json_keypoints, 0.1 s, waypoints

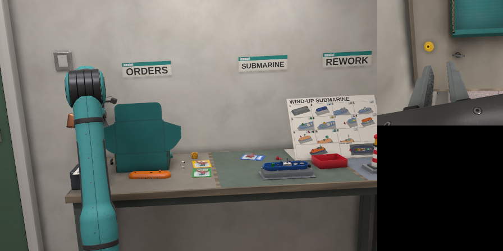R 769 -90 951, -3 -29 -96, -100 9 0, 21. Base. Camera -933 0 1310, 94 -27 -20, -29 -96 -5
{"arm": {"points": [772.0, -55.7, 1066.2, 788.9, -91.8, 951.2, 748.6, -88.2, 951.2]}, "base": [0.0, 0.0, 0.000]}

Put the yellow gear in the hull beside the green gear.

{"arm": {"points": [782.5, -77.6, 978.9, 811.5, -119.7, 868.5, 771.7, -127.6, 868.5]}, "base": [0.2, 0.4, 0.000]}
